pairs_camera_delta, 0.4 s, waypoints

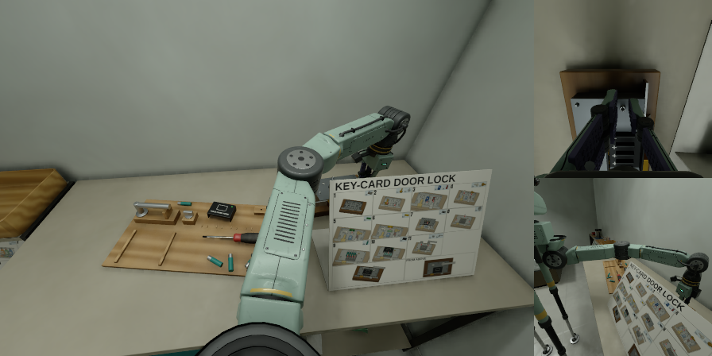R 358 19 758, 0 75 66, 19 65 -73, 15. Base. Camera 1355, 0 -75 -66

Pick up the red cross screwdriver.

position x=-17 y=-26 z=-30 rotation rx=-0.2 ry=-0.1 rz=-0.3 grip=+1 | base forward=+0 left=+0 turn_left=+0.0
